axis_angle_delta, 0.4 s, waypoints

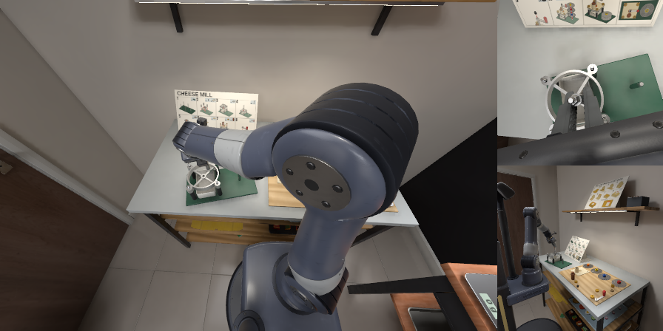R 420 332 208, 48 13 -87, 27 -96 1, 12. Base. Camera 16 157 680, 62 2 -78, 3 -100 0

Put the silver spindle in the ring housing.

position: -0.2 3.1 -2.1; rotation: 0.27 0.02 0.96 1.6; gripper: 0.0
base: 0.0 0.0 0.0
